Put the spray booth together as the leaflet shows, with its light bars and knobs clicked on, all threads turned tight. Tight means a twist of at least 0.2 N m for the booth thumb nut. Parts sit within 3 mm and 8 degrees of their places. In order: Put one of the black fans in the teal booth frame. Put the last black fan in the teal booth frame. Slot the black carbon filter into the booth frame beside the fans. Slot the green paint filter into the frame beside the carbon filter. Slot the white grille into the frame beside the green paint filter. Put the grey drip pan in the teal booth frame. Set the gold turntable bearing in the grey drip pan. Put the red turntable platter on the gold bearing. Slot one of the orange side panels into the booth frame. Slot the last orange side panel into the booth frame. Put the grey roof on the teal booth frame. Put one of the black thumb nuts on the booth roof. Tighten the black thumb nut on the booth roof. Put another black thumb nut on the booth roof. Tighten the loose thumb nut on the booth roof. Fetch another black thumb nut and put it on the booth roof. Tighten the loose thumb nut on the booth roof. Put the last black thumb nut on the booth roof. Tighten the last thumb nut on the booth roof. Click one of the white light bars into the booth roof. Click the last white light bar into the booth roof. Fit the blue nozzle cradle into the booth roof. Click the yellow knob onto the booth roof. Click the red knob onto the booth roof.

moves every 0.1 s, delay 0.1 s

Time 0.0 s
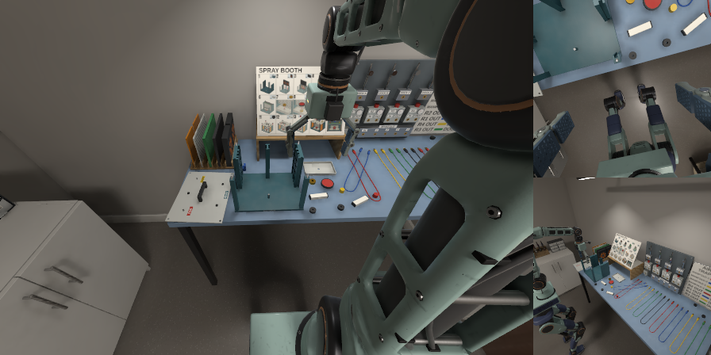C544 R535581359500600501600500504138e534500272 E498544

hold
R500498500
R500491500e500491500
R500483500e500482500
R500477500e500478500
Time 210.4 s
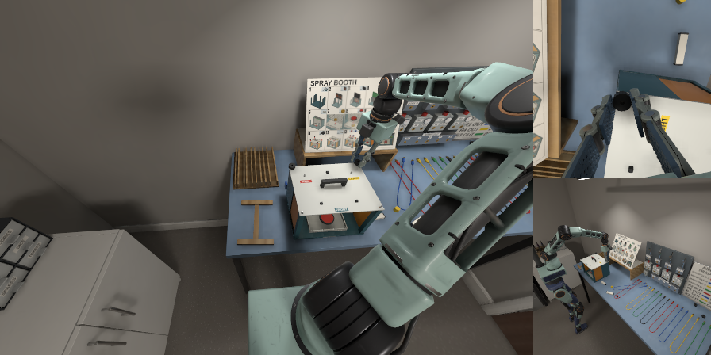C548 R589627387500600500542500409025e586530303 E495549

R500499500500521500500
R500499500500508500500
hold
hold
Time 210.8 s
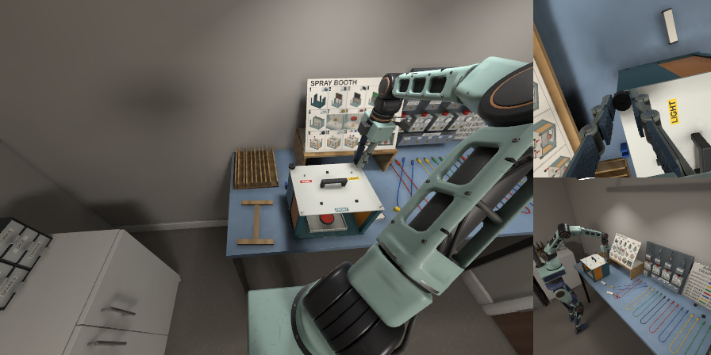C548 R589627387500600500511500401024e583528304 E495549

R500499500500500500512
hold
hold
hold
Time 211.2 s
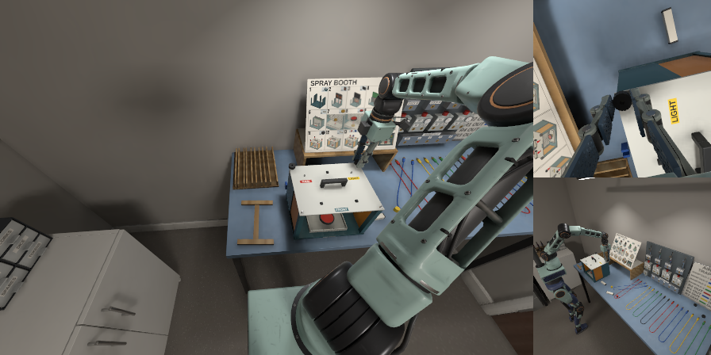C548 R589627388500600501511501401031e583528304 E495549

hold
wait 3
R500501499
hold
hold
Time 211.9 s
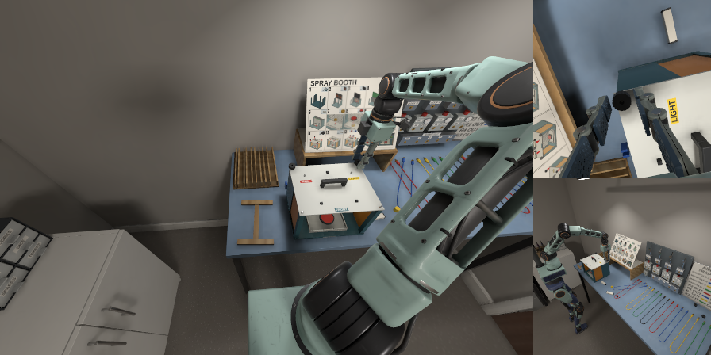C548 R589627387500600500511500401036e584528304 E495549

hold
R501481499500489500504e502498495
R501463498500478500500e501494490
R500461497500471500500e500493490
R500470497500470500500e502496492
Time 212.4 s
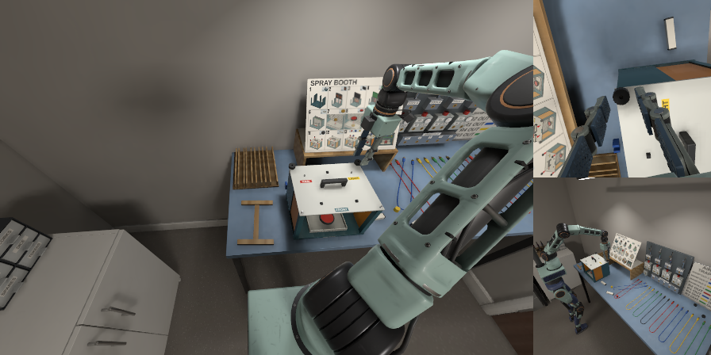C548 R589619387500600500527501404040e584527302 E495549

R500484499500481500500
R500495500500493500500
hold
hold
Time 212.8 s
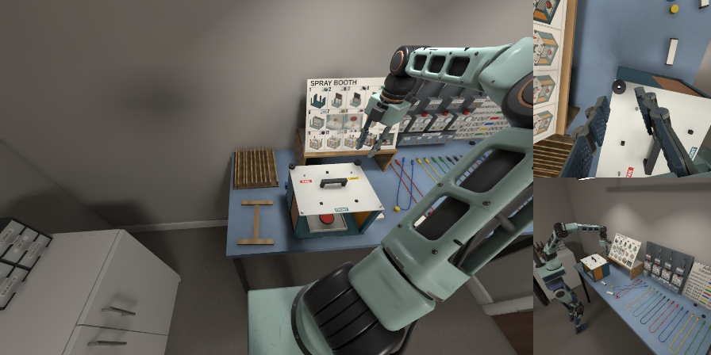C548 R589611386500600501554501416040e584525299 E495549

hold
B500499500
B500497500
B500496500
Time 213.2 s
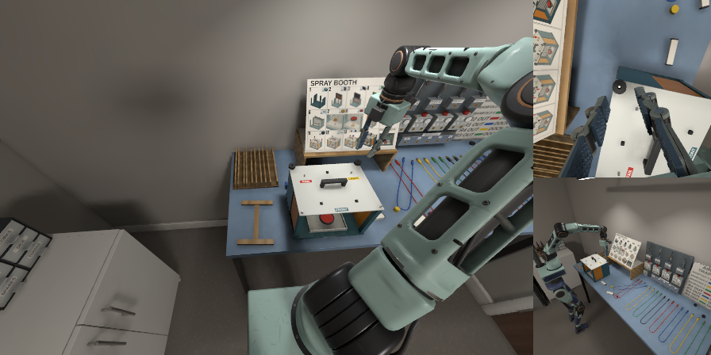C548 R589611386500600501554501416040e584525299 E495549

B500494500
B501493500
B501491500
B501489500
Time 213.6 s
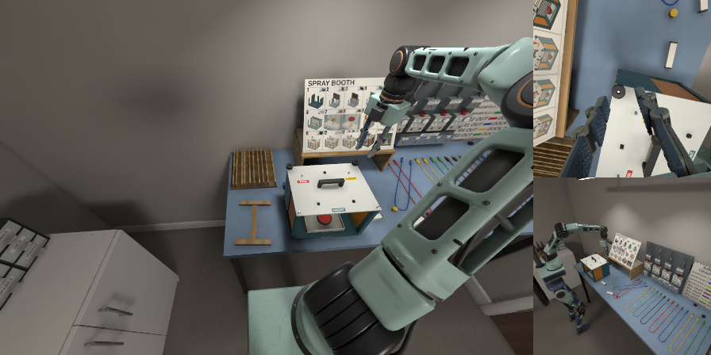C548 R589611386500600501554501416040e584525299 E495549

B501488500
B501486500
R500500500 B501485500
B502483500
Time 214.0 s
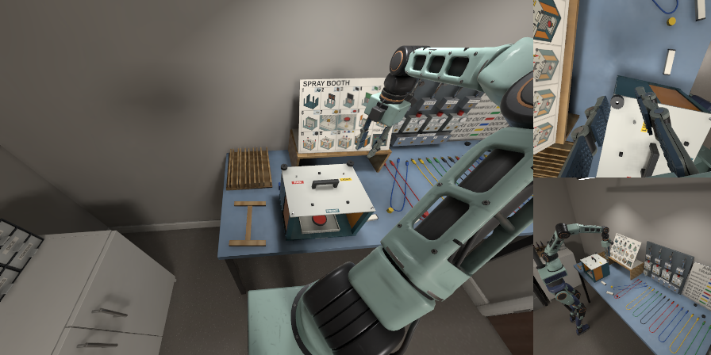C548 R589611386500600501554500416040e584525299 E495549

B502482500
B502480500
B502479500
B502477500
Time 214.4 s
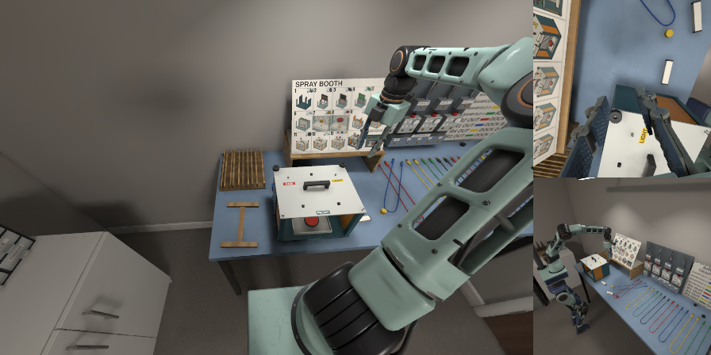C548 R589611386500600501554501416040e583525299 E495549

B502476500
B502475500
B502473500
B503472500
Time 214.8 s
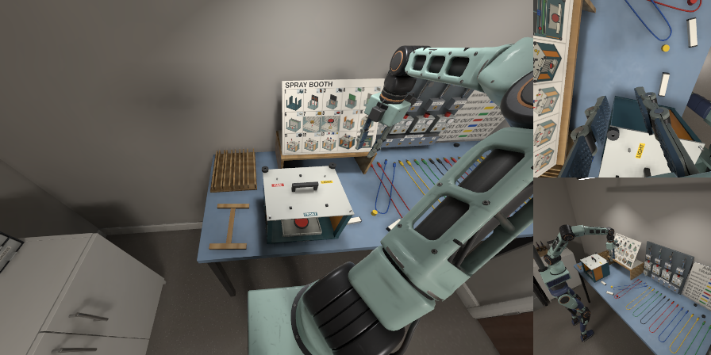C548 R589611386500600501554500416040e583525299 E495549

B503471500
R500500500 B503470499
B502469499
B503468500
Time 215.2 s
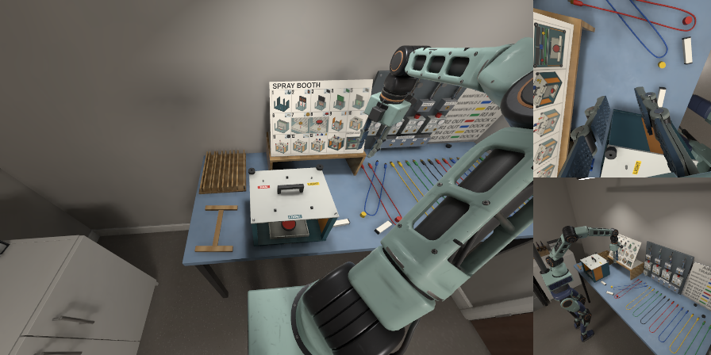C548 R589611386500600501554500416040e583525299 E495549

B503466500
B503465500
B503465500
B503464500
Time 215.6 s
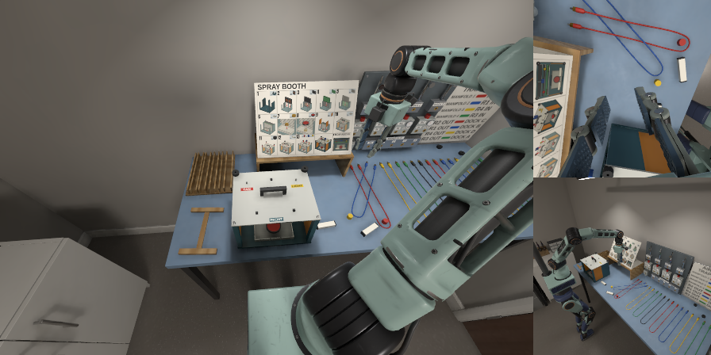C548 R589611386500600501554501416040e582525299 E495549

B503463500
B503463500
B504462500
B504461500
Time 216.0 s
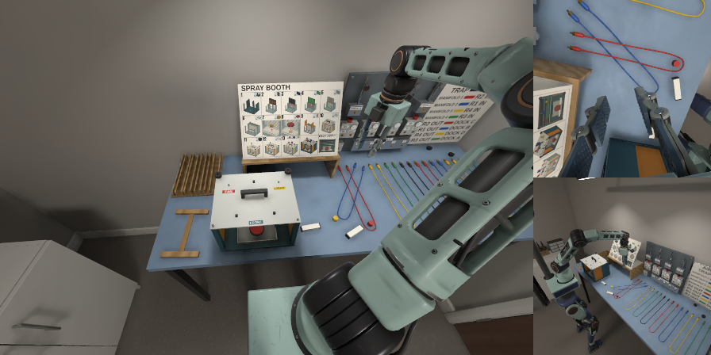C548 R589611386500600501554501416040e582525299 E495549

B504460500
B503460500
B503461500
B504460500
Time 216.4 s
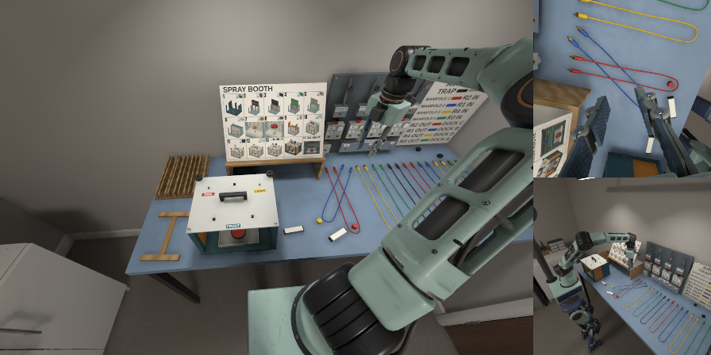C548 R589611386500600501554501416040e582525299 E495549

B504460500
B503460500
B503460499
B504459499
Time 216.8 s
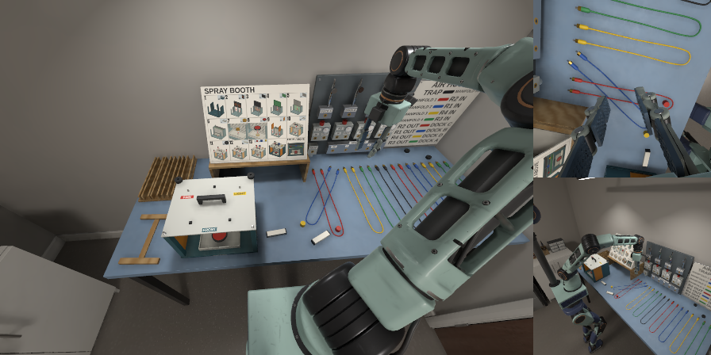C548 R589611386500600501554501416040e582525299 E495549

B504459500
B504460500
B504459500
B503459500
